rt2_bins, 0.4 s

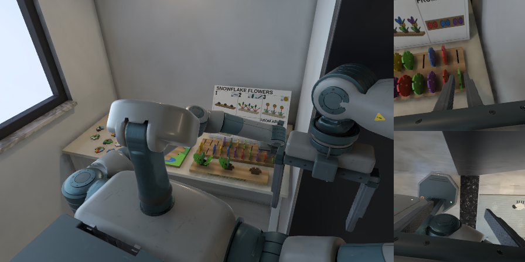R 186 -278 421, 0 0 -100, 0 -100 0, 128. L 807 -104 57, 57 9 -82, 15 -99 0, 22. Base. Camera -216 -247 845, 74 40 -54, 44 -89 -5

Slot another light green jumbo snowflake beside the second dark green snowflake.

0 128 128 128 128 128 128 0 128 128 124 128 128 128 210 128 128 128
